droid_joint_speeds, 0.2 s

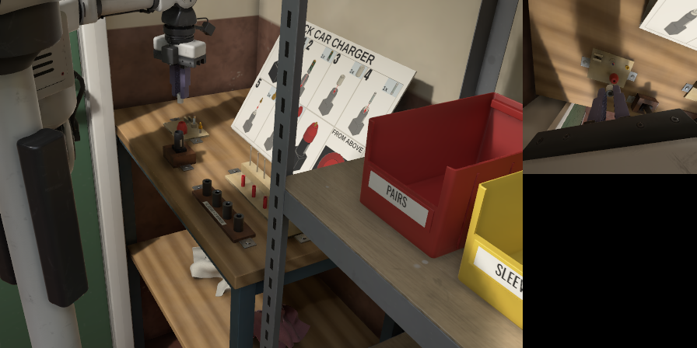R joints -53 98 93 71 81 91 -16, 831 188 954, -1 0 -100, -4 -100 0, 13. Torso joints 643. Base. Camera -182 -533 1447, 78 39 -49, 47 -88 5

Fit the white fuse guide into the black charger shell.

[-0.39, 0.14, -0.13, 0.95, -0.10, -0.02, -0.57, 0.91, 0.000, 0.000, 0.000, 0.00]
